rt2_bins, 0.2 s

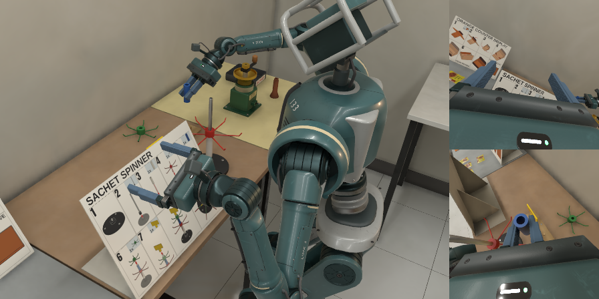R 518 -166 237, 40 67 -62, 86 -50 1, 20. L 338 416 405, 98 -16 -7, -13 -95 29, 110. Base. Camera -36 1087 1004, 25 -77 -58, -94 -34 5

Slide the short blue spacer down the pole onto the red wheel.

0 106 141 152 128 128 128 255 128 128 128 128 128 128 0 128 128 128
